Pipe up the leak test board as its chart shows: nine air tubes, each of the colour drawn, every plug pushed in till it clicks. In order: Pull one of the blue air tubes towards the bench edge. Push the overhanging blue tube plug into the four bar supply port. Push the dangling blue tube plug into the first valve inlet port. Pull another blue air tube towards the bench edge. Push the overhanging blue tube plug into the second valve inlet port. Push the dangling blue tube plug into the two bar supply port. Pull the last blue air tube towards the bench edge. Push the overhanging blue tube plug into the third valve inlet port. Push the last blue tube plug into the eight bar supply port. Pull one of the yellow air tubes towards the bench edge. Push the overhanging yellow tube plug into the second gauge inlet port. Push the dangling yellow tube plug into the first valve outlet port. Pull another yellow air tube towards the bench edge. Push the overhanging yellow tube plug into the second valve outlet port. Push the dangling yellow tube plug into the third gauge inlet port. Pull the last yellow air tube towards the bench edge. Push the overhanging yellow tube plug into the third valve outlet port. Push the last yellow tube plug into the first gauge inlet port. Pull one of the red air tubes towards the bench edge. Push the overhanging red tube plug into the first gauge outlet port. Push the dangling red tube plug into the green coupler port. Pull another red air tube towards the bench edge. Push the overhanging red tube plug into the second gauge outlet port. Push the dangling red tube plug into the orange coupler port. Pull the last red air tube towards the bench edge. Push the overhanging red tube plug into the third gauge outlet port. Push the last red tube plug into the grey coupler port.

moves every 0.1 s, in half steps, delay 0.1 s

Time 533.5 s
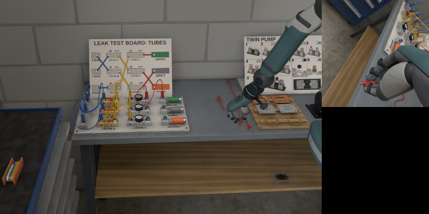C531 R580712588527593523405523519005t516535624i524554625m507557626e632583541

R495390493493498492500
R495390493493498492500
R495390493493498492500
R495390493493498492500
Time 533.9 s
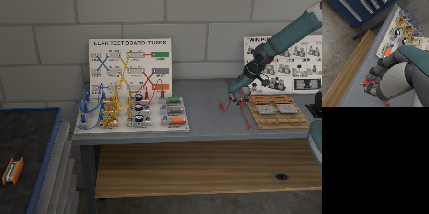C531 R580689586531593520406528517005t516535624i524554625m507557626e645578529

R493390492493496492500
R493390492493496492500
R495390493493498492500
R495390493493498492500
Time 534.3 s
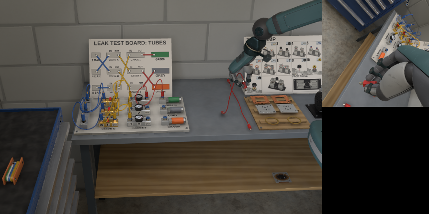C531 R579670584535592517407533513005t516535624i524554625m507557626e651578525

R492396489493496492500
R489408483495494493500
R482454470497490496500t499512496i499497499m499491496
R476502457500486500500
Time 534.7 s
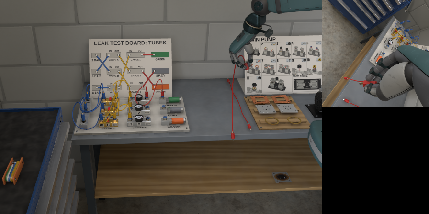C531 R577650581539591515408538509005t516535624i524554625m507557626e654578522

R472540451503484504500
R473552453503484506500
R479550459503486506500
R482540467503490504500
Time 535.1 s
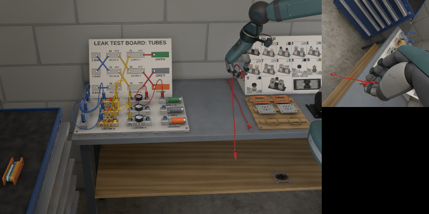C531 R572658572535591521407536499005t516536624i524554625m506557626e655578522

R488524480501494503500
R494510490
hold
hold
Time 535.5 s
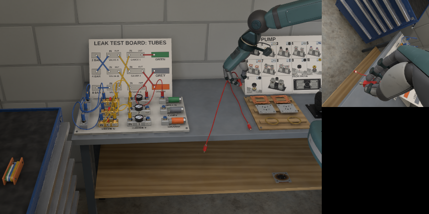C531 R570662569533592523406534496005t516536624i524554625m506557626e655578522

hold
B504500500
B516500500
B532500500
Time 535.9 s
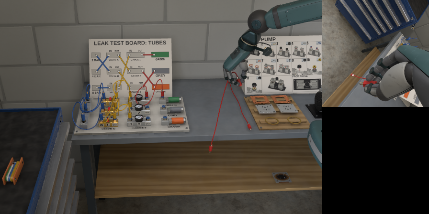C531 R570662568532592523406534496005t516536624i524554625m506557626e655578522

B546500499
B553500499
B553500499
R502498501 B545500500
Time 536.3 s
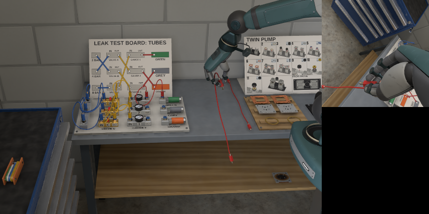C531 R551662567533592523406534496005t516536624i524554625m506557626e638578521

B532500500
Rt498512496i499497499m500490495 B515500500
hold
hold
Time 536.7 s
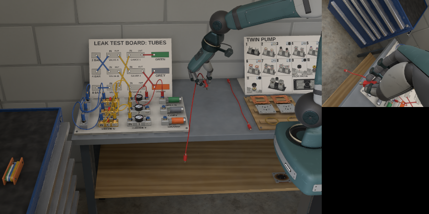C531 R540662567533592523406535496005t515535624i523554625m507557626e625578520

hold
hold
hold
hold
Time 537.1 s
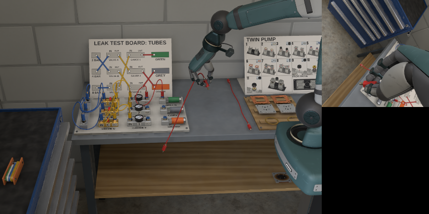C531 R540662566533592523406534496005t515535624i523554625m508557626e625578520

Ri500498500
hold
hold
hold
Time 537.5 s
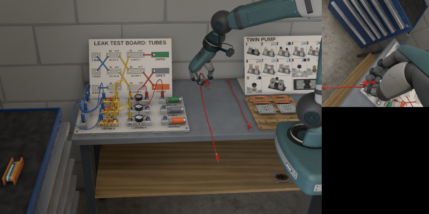C531 R540662566533592523406534496005t515535624i524554625m508557626e625578520

hold
R484510505501498503500
R466522508504496505500
R441538515505494507500
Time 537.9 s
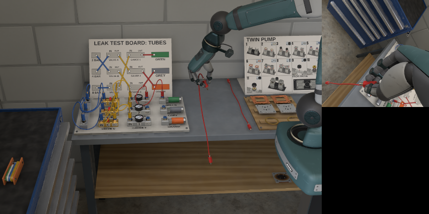C531 R538663567531592524406533496005t515535624i524554625m508557626e624578520

R424548522508494511500
R414556523508492514500
R414556523508492514500
R413556525508494514500
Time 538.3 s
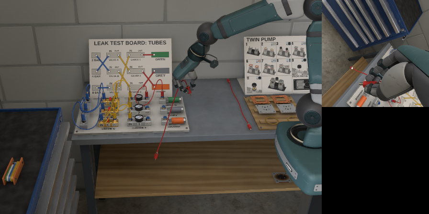C531 R523673572524593529404527492005t515535624i524554625m508557626e612579526

R415556530508494514500
R419558540508496514500
R426556551510500515500
R436552565510504515500
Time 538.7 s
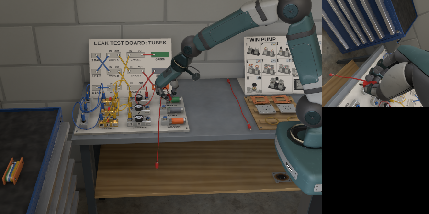C531 R505685579515593535402519491005t515535624i524554625m508557626e596583534

R446548577508506514500
R458542589509510512500
R467540596508510511500t500513496i499499499m498490495
R474536600508512511500
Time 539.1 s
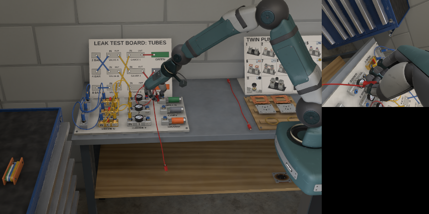C531 R495694596510592539401512497005t515535624i524554625m508557626e583591542

R476536601509512509500
R478534602509510509500
R478536602509510509500
R477534604509510509500
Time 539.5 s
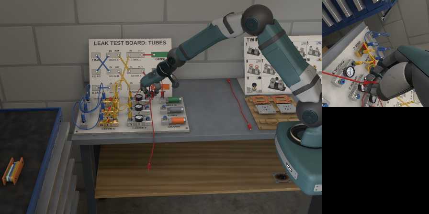C531 R489702618507590543400505506005t515536624i523555625m506557626e574603555

R478534602510508508500
R481534592510508508500t501513496i499494498m500492496
R484534578508506507500
R487536561506504506500
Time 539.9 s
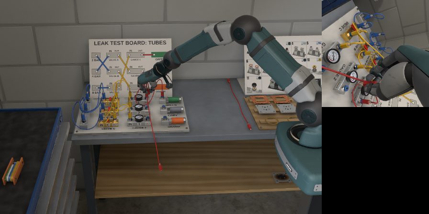C531 R485710637506588547401500512005t516535624i523554625m507557626e569615565

R490540547506504506500
R495546529
R498552515
R499550506
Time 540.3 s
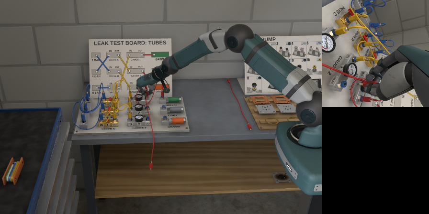C531 R483717644505587549401498514005t516535624i524553625m507557626e567622569

R499544502
R500526500
hold
hold
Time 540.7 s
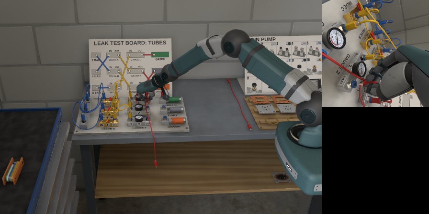C531 R483725644505587550401498514005t516535624i524553625m507557626e565627571

hold
R500500500
R500502500
R503510499502496496500
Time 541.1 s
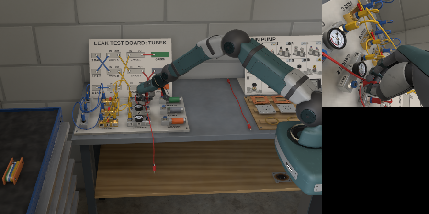C531 R483725644505587550401497514005t516535624i524553625m507557626e565627571

R504516497506492494500
R501516498
R500512500
R498506504
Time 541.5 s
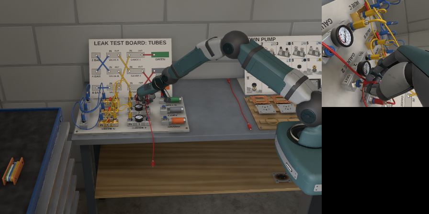C531 R484728644505585552401500510005t516535624i524553625m507557626e564628571

R497504505
R497502505
R497502505
R497504505
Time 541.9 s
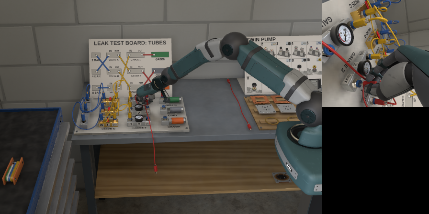C531 R483728645505585552401500510005t516535624i523553625m507557626e564630572

R499506502
R502508496
R503508495
R502508496
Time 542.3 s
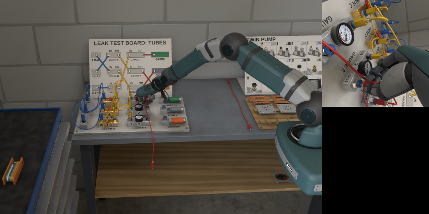C531 R483729645505585552401500510005t515535624i523553625m507557626e564630572

hold
hold
hold
Rt502518493i498493497m499489495
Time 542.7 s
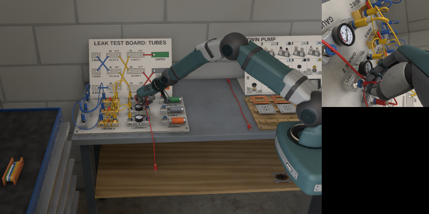C531 R483729644505585552401500510005t515535624i523553625m507557626e564630572

R503508499t503527488i497489495m498485492
R504508497t503528488i497488495m498484492
R504510497
R503514499
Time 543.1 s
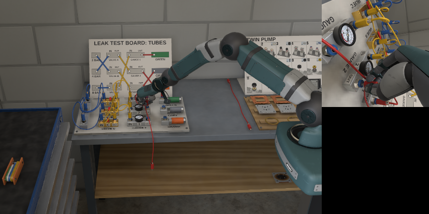C531 R484730644505585552401500510003t515536624i522553625m504556625e564630572

R502516501
R503518499
R503522499
R504526500
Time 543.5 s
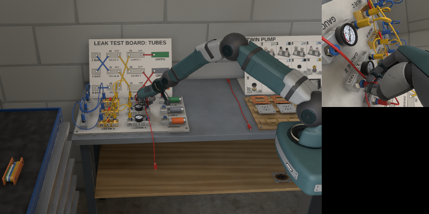C531 R484731644505585552401499510003t514536624i522552625m504556625e563631572

R504528502
R504530502
hold
hold
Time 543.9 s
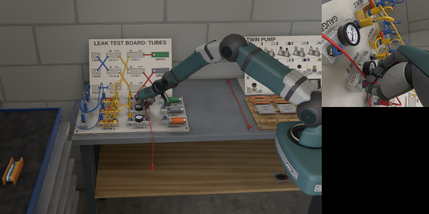C531 R484732644504585553401499510002t514537624i522552624m504556626e563632572

R498502504500500500500
hold
hold
hold
